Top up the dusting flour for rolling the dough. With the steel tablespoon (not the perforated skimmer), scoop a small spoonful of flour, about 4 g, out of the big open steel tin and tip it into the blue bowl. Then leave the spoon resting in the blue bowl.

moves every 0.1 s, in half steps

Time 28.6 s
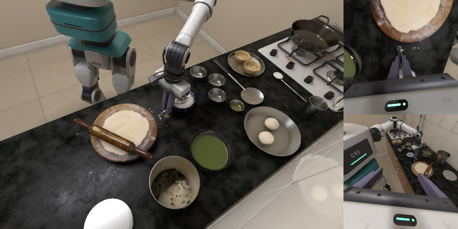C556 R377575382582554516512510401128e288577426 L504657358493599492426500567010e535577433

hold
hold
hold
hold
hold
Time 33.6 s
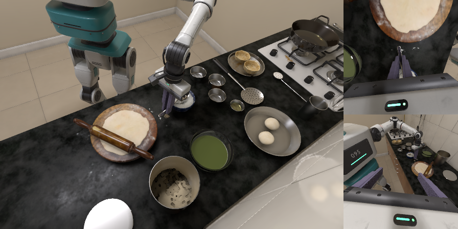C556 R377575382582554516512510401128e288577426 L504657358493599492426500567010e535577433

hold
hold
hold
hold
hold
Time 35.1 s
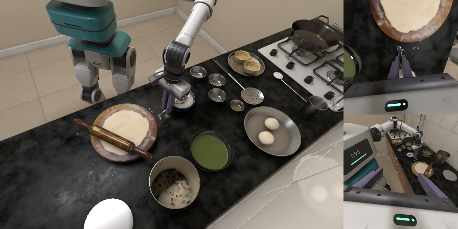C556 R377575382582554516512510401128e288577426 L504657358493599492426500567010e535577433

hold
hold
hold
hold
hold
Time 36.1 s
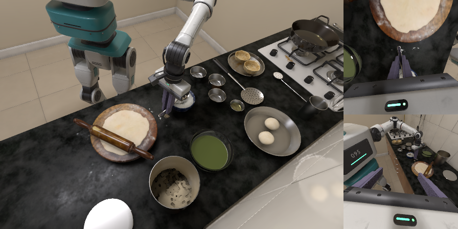C556 R377575382582554516512510401128e288577426 L504657358493599492426500567010e535577433

hold
hold
hold
hold
hold
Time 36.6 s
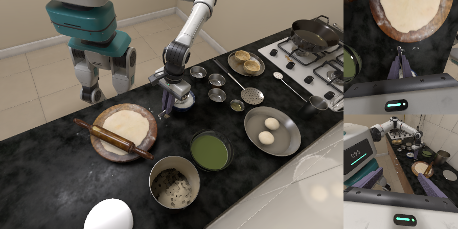C556 R377575382582554516512510401128e288577426 L504657358493599492426500567010e535577433

hold
hold
hold
hold
hold
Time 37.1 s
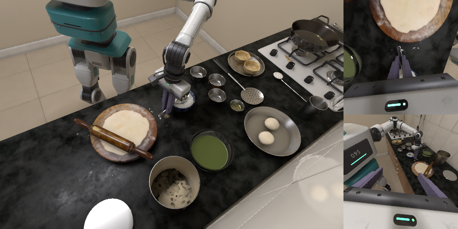C556 R377575382582554516512510401128e288577426 L504657358493599492426500567010e535577433

hold
hold
hold
hold
hold
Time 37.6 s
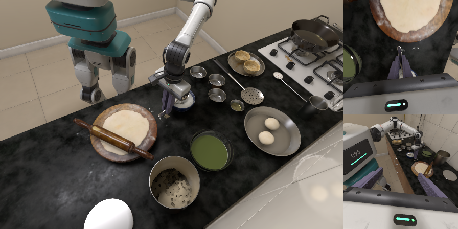C556 R377575382582554516512510401128e288577426 L504657358493599492426500567010e535577433

hold
hold
hold
hold
hold
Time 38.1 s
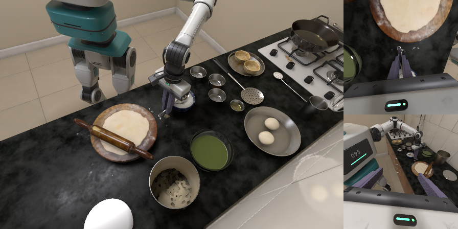C556 R377575382582554516512510401128e288577426 L504657358493599492426500567010e535577433

hold
hold
hold
hold
hold
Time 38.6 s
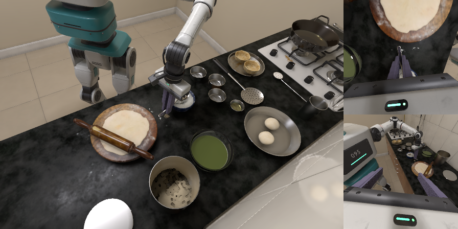C556 R377575382582554516512510401128e288577426 L504657358493599492426500567010e535577433

hold
hold
hold
hold
hold
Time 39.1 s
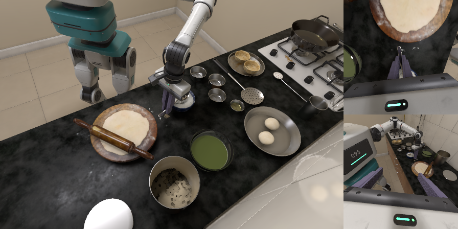C556 R377575382582554516512510401128e288577426 L504657358493599492426500567010e535577433

hold
hold
hold
hold
hold
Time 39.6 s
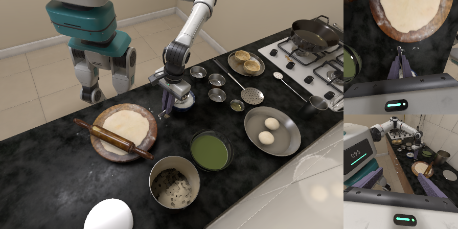C556 R377575382582554516512510401128e288577426 L504657358493599492426500567010e535577433

hold
hold
hold
hold
hold
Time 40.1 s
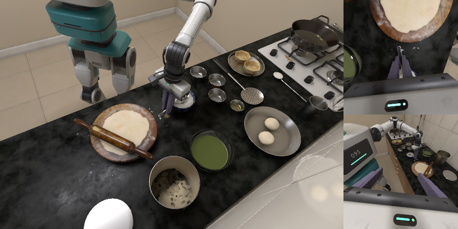C556 R377575382582554516512510401128e288577426 L504657358493599492426500567010e535577433

hold
hold
hold
hold
hold
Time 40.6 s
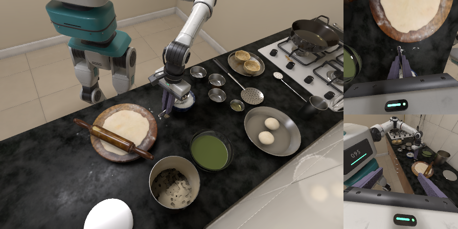C556 R377575382582554516512510401128e288577426 L504657358493599492426500567010e535577433

hold
hold
hold
hold
hold
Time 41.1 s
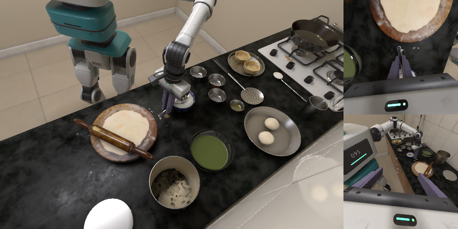C556 R377575382582554516512510401128e288577426 L504657358493599492426500567010e535577433

hold
hold
hold
hold
hold
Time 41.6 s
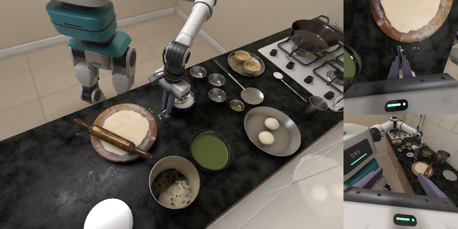C556 R377575382582554516512510401128e288577426 L504657358493599492426500567010e535577433

hold
hold
hold
hold
hold
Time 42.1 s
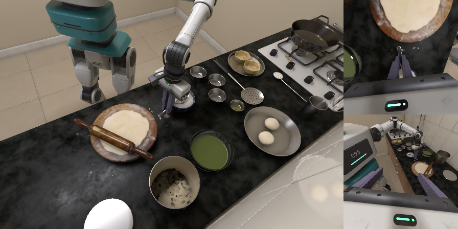C556 R377575382582554516512510401128e288577426 L504657358493599492426500567010e535577433

L500502500501500498522
hold
hold
hold
hold
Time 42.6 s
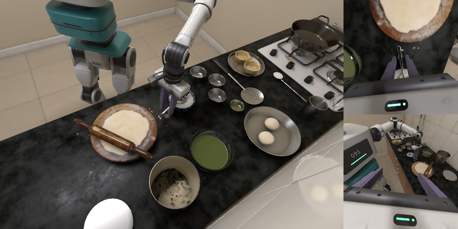C556 R377575382582554516512510401128e288577426 L504657358493600493426500567032e535578433

hold
L500496500
L500490500
L500480500
L500466500
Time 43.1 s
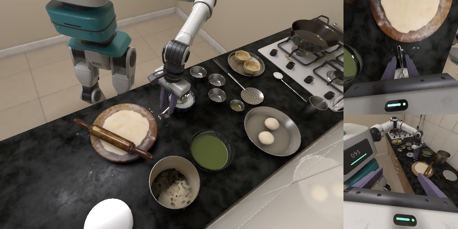C556 R377575382582554516512510401128e288577426 L504656358493599492426500567032e535577433

L499454502498500499500
L497446505495500497500
L497440510489500491540
L494430515480500486540
L491424518475498483540
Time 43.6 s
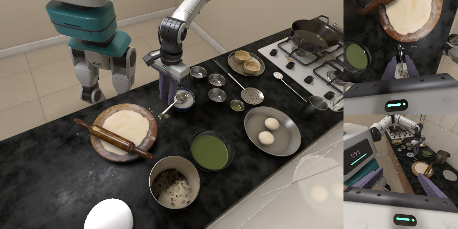C556 R377575382582554516512511401128e288577426 L503640360500599483426511567036e534563439

L492426521475498480540
L494432522475498480519
L492438521475498483500
L493448519479500485500
L496464511486500489500
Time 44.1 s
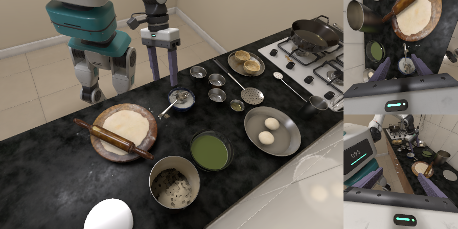C556 R377575383582554516512510401128e288577426 L501622366517590461430539559077e530547454

L499480506492500493500
L501492503
L500498500
hold
hold
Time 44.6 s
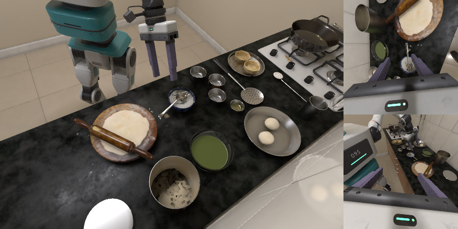C556 R377575382582554516512510401128e288577426 L501619366520588458431543558077e529545456

hold
hold
hold
hold
hold
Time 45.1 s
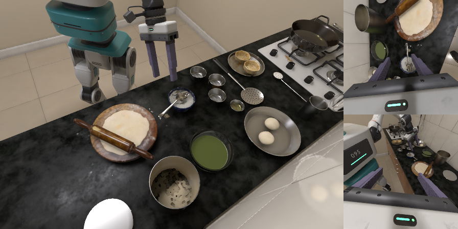C556 R377575382582554516512510401128e288577426 L501619366520588458431543558077e529546456

hold
hold
hold
hold
hold
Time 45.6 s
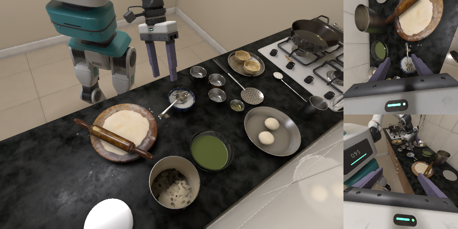C556 R377575382582554516512510401128e288577426 L501619366520588458431543558077e529546456

hold
hold
hold
hold
hold
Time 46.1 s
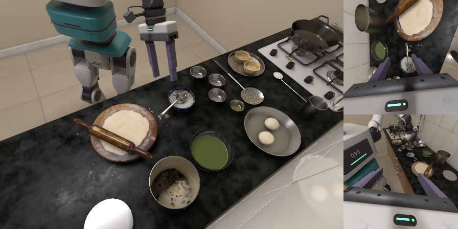C556 R377575382582554516512510401128e288577426 L501619366520588458431543558077e529546456

done
